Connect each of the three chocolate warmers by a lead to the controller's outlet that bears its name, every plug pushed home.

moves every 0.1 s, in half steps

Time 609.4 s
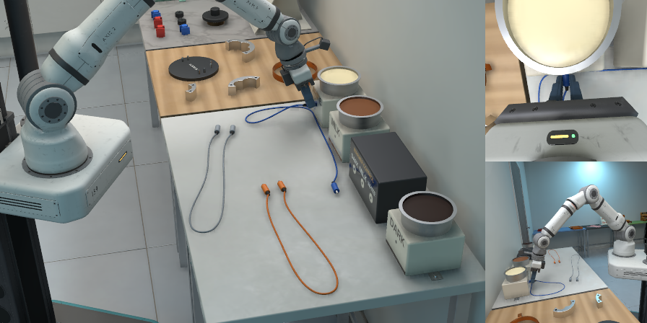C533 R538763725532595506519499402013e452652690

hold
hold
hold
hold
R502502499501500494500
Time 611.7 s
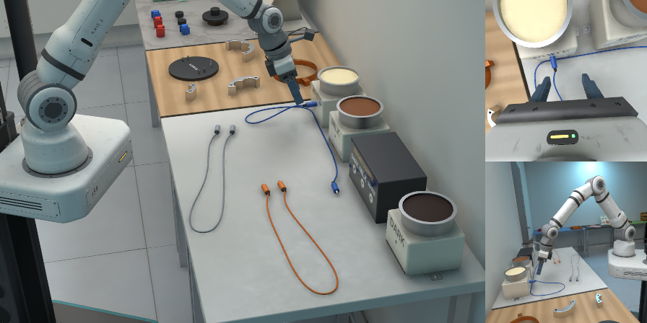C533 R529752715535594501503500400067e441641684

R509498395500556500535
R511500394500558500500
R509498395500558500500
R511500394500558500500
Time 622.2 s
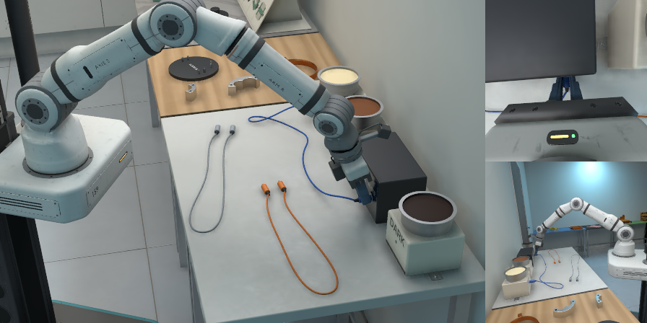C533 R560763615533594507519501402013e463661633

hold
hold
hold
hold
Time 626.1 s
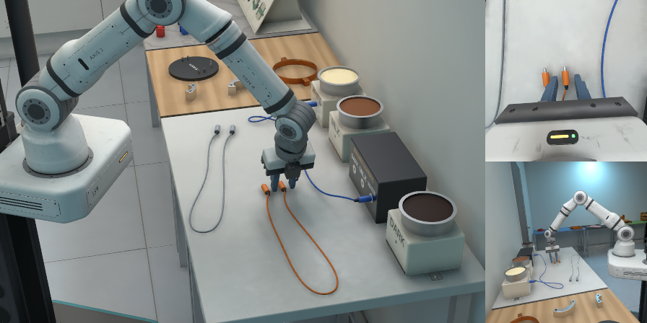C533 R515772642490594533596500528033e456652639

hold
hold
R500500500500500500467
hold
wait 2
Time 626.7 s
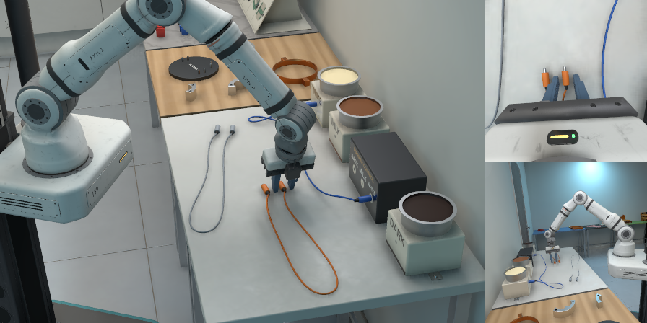C533 R516772642490594533596500528024e457652639

hold
hold
hold
hold
R501474494
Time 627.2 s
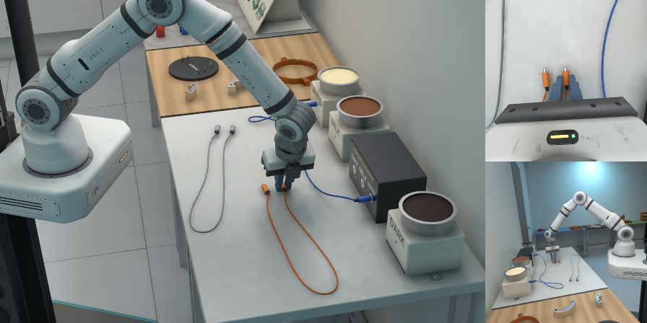C533 R516772642490594533596500528013e457652639

R508448486
R514428470500508500500
R522428456500518500500
R534446438500536500500
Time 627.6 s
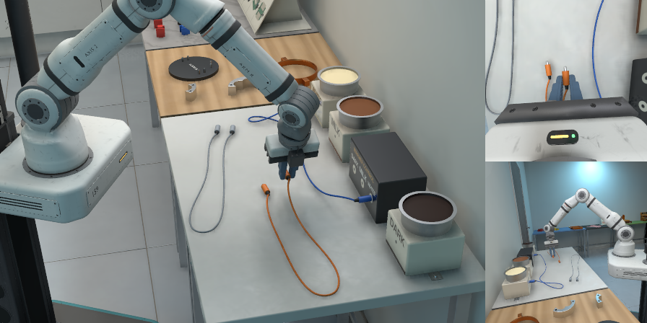C533 R518761638491594533597500524013e452647637

R543474425500552500500
R546494419500560500500
R546500419500560500500
R544500420499560498500
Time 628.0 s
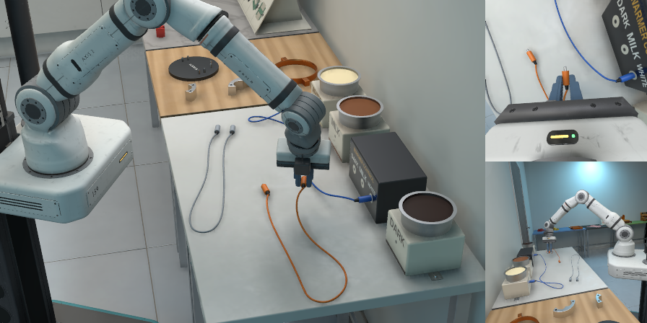C533 R526756622504594534599501486013e452650629

R544502420499562498500
R545502417499562498500
R543502416499560498500
R543502418499560498500
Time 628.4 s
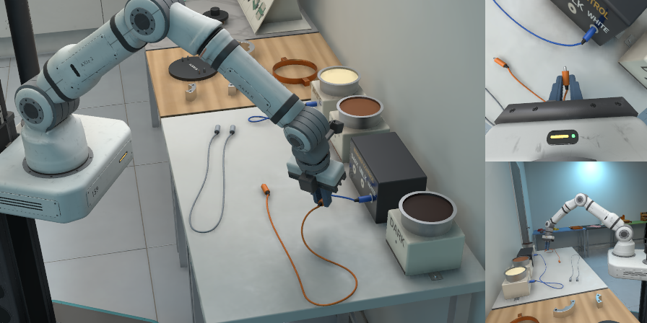C533 R536756604519594529583500444013e453654622

R543502418499562498500
R542502417498562501500
R543502416498560501500
R552508422499558498500
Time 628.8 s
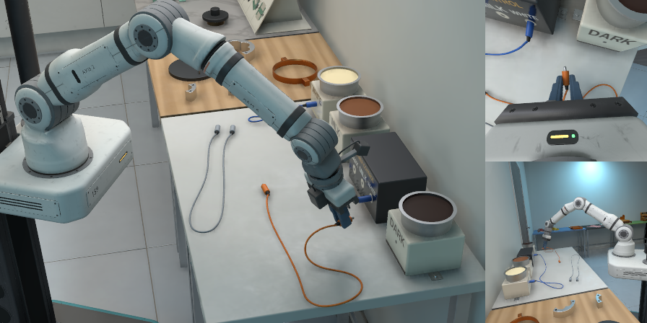C533 R546757584530594516546500411013e455661616

R559516432499552498500
R557522459499536498500
R551524484499518498500
R538520500
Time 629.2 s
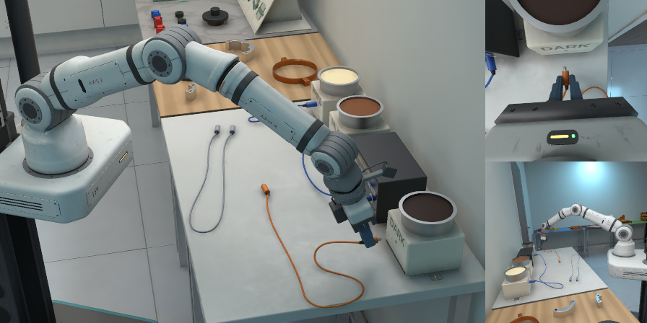C533 R556760574534594507521500402013e461673613

R525514503500502500500
R511506502
R504502502
hold
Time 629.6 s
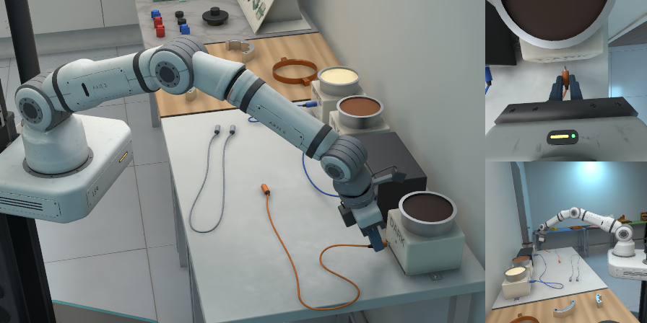C533 R561763574534594507519500402013e463677613

hold
hold
R501498502
R506498501
R510500501
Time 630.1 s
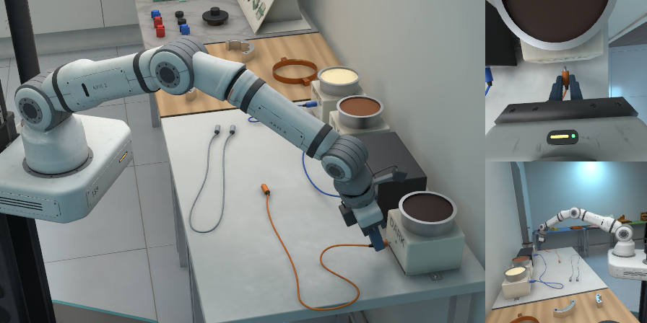C533 R561763574534594507519500402013e464678613

R511500502
R511500502
R511498502
R511500502
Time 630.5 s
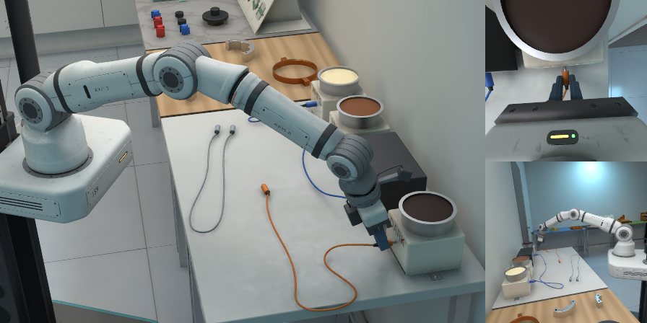C533 R564763575534594507519500402013e465681613

R511498502
R514498503
R518500503
R519502504
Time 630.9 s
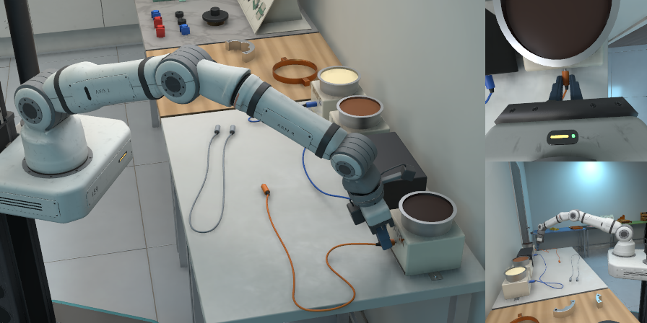C533 R565762575533594507519500402013e466683613

R522502505
R526502507
R530502507
R528502506500500496500
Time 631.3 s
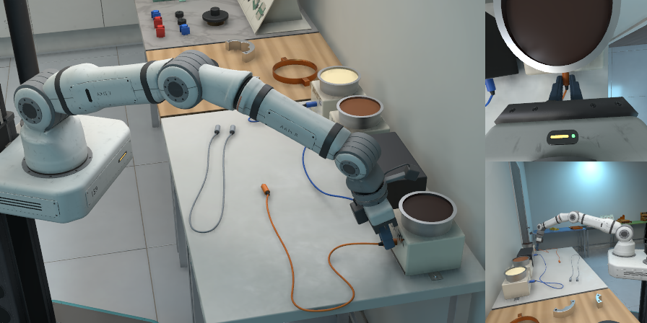C533 R566762575532595507519501402013e468686613

R503504501500500500500
R503502501500500496500
hold
hold
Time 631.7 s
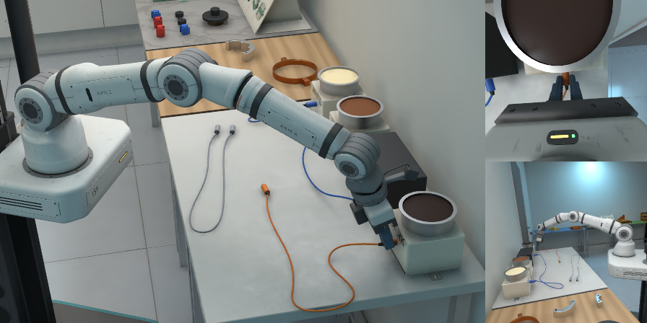C533 R566763575532594507519500402013e467685613

hold
hold
R500500500500500496500
R497500499
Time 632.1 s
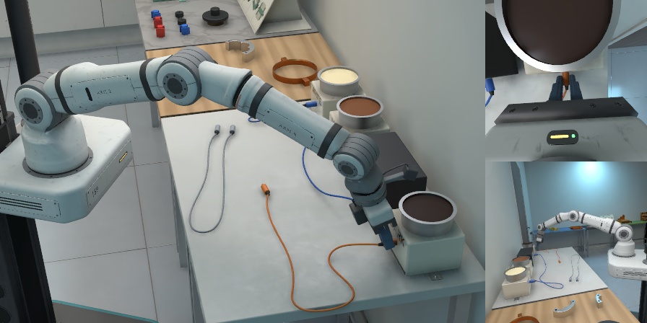C533 R566763575534594506519500402013e467684613

hold
hold
R497500499501500502520
hold
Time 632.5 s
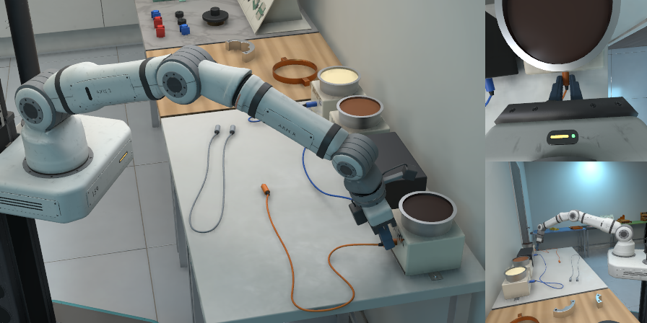C533 R566763575534594507519500402017e466683613

hold
hold
hold
hold
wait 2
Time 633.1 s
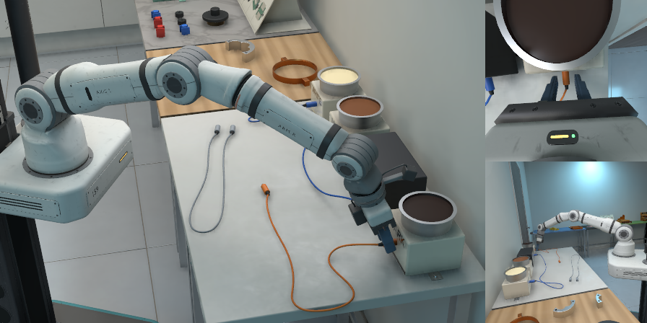C533 R566763575534594507519500402033e466683613

R490478499
R479458504500496500500
R458454527499478498500
R441468552500458500500
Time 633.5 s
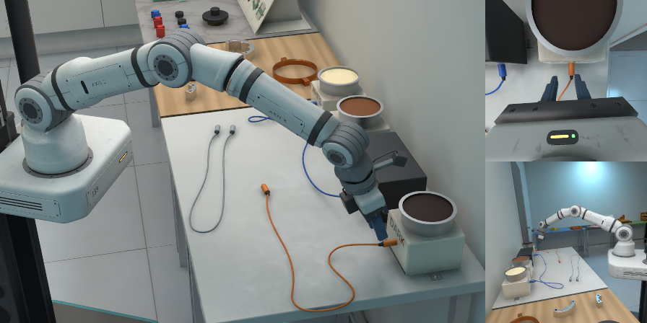C533 R559756579533594510530500405033e463674614

R432482569500444500500
R432492576500438500500
R431498582501438502500
R431500582501438502500
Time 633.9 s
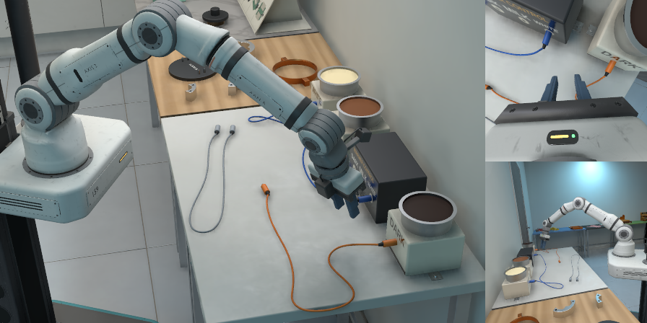C533 R545754595526594523568499426033e456660619

R430500580501438502500
R432500579501438502500
R432500579501438502500
R431500577500436500500
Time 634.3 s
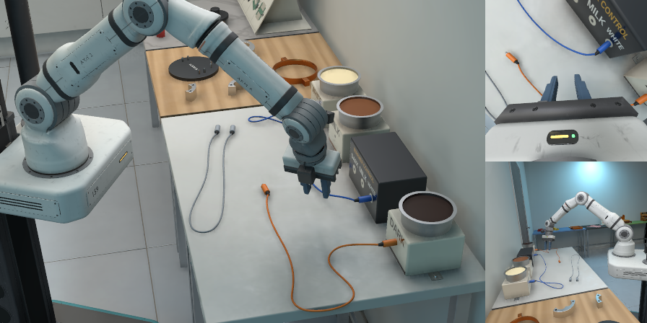C533 R531754612513594532593499464033e451651625

R428500577500436500500
R428498577501438502500
R429502578501440502500
R430508576501442502500
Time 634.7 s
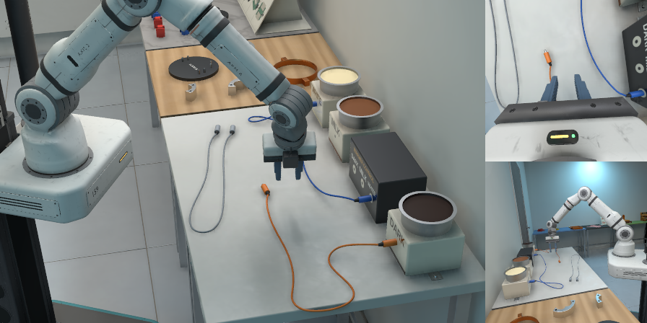C533 R516755629498594534600499509033e447644633

R436524567501454502500
R449536554500470500500
R466536536500484500500
R480526520
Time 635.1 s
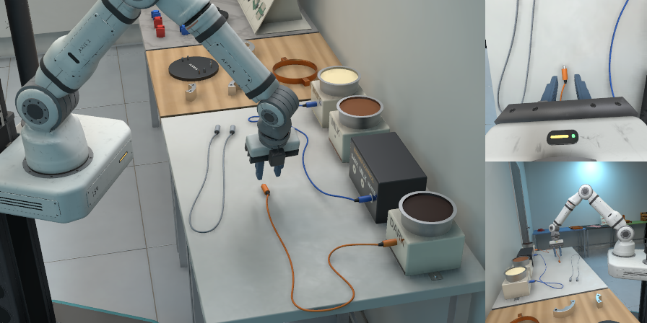C533 R506761639491594533596499528033e446642638

R491516508
hold
R500500500
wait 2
R500514500
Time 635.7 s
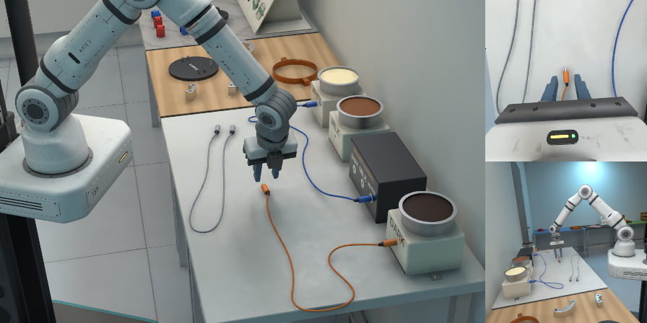C533 R506763640491594533596499528033e447642639

R500528500
R500536500498500501500
R499534498
R499526498
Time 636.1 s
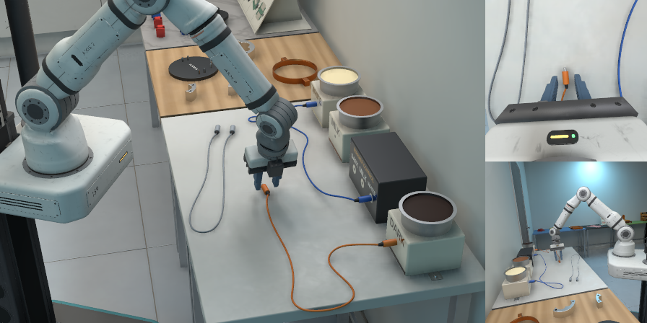C533 R506769640491594533596500528033e450646638

R499518498
hold
hold
R500500500501500502467
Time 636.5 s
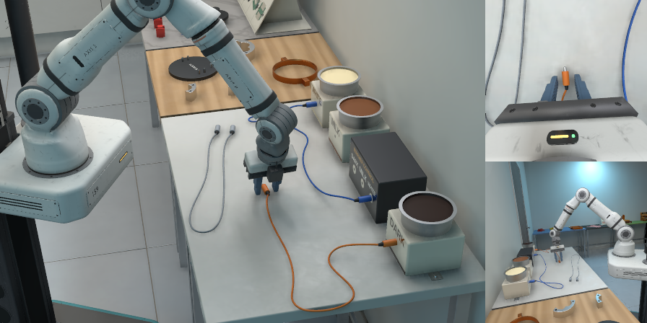C533 R506772640491594533596500528033e452647637

R500500500
hold
hold
hold
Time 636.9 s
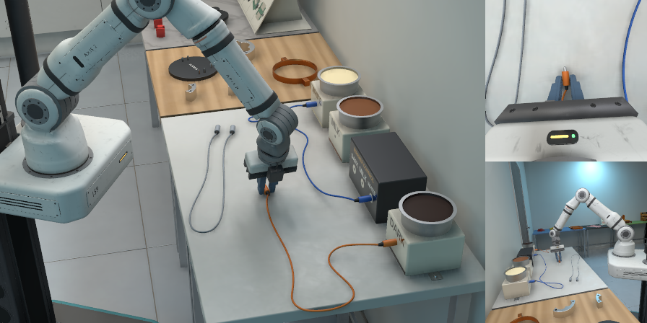C533 R506772640490594533596501528016e452647637

hold
hold
hold
R506478501
R514454503499502498500
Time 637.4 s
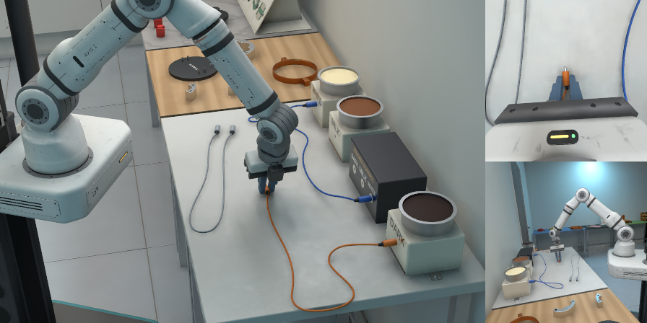C533 R506771640490594533596500528013e451647637

R527436504499512498500
R535432506500526500500
R539448506500540500500
R539470506500552500500
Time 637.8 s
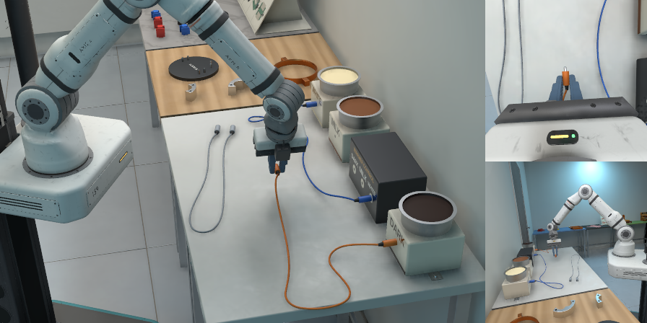C533 R513758641496594534599500511013e447642639

R538486504500558500500
R537494502502558499500
R534498502501556497500
R533500503499556498500
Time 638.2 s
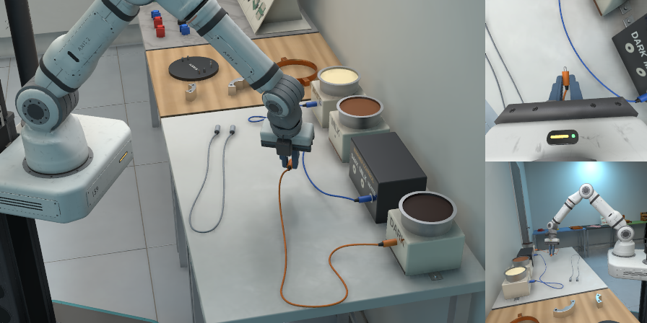C533 R520756641509594533596500474013e446641640

R533500503500558500500
R533502503500558500500
R533502500499558498500
R533502500499558498500
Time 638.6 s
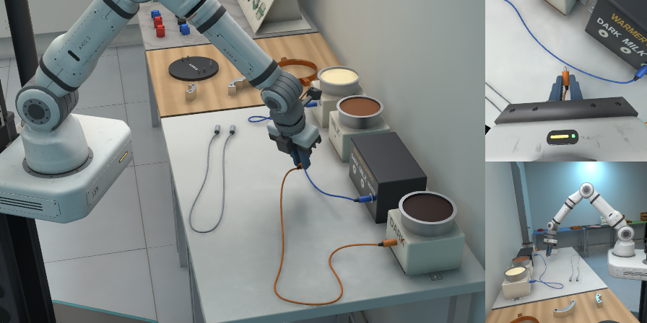C533 R528756642523594525573500432013e445640642

R536502501500556500500
R540506503500556500500
R547512503500556500500
R551516506500554500500
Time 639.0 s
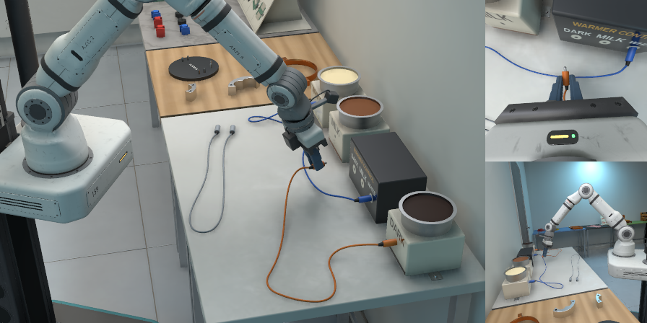C533 R537758642531594513540500408013e448642646

R551518506499540498500
R545520507499526498500
R534518505
R524512504500504500500
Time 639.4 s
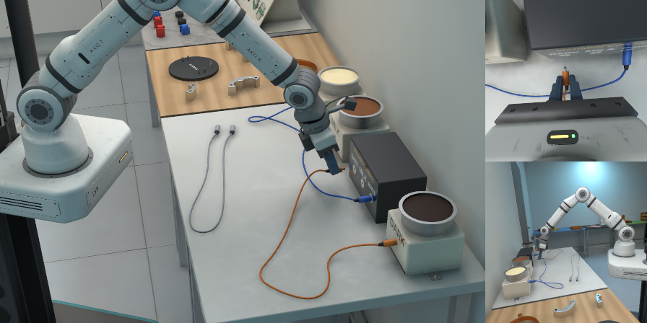C533 R546762643534594506519499402013e455648648

R511506502
hold
hold
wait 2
R502498499
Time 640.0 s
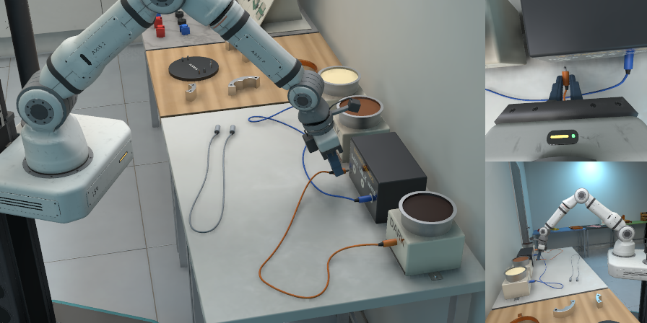C533 R548763643534594506519500402013e456649648

R507498500502500499500
R510500501
R510500501
R511500502
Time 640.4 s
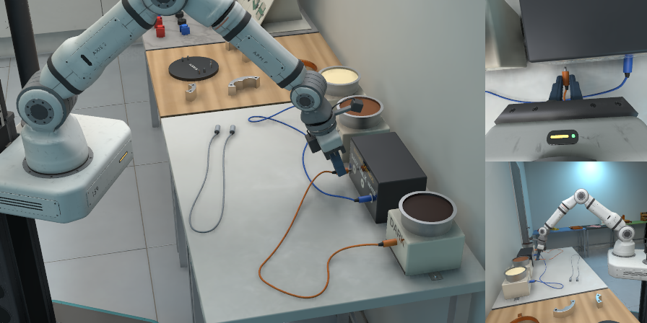C533 R549763643534594507519500402013e457650648

R511500502
R513500501
R511498502
R514498503
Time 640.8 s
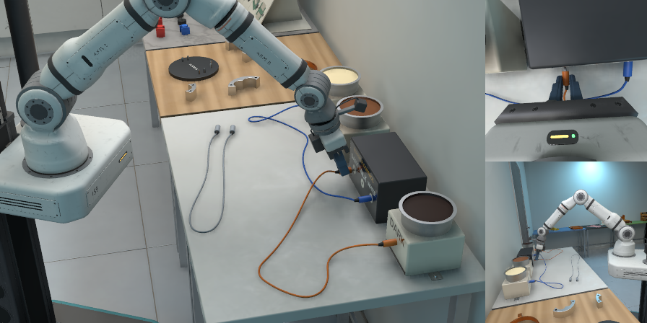C533 R551763644533594507519500402013e458651648

R519500504
R519502504
R521502503
R521502503
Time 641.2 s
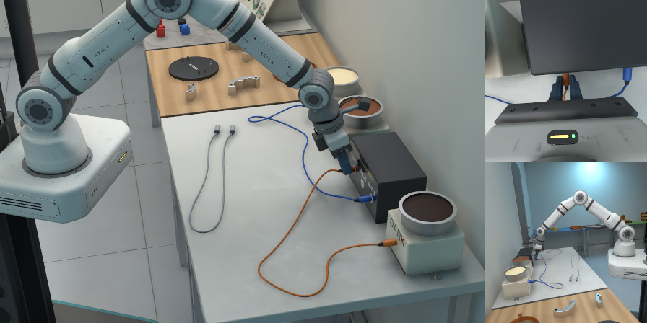C533 R553762644533594507519500402013e459653648

R522502505
R527502504
hold
R506502501501500497500
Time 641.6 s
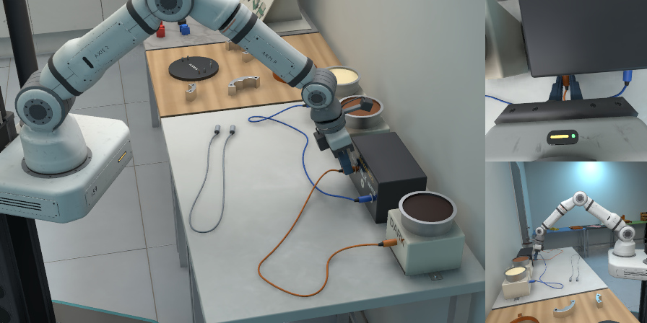C533 R553762644531595507519501402013e460654649

hold
hold
hold
hold
hold
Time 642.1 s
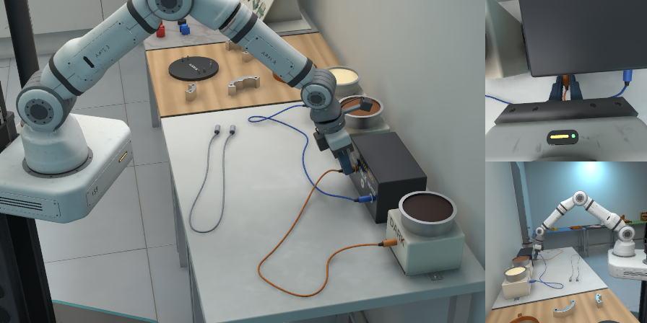C533 R553762644531595507519501402013e459653648

R502502499500500493500
R497502499
R497500499501500497500
hold
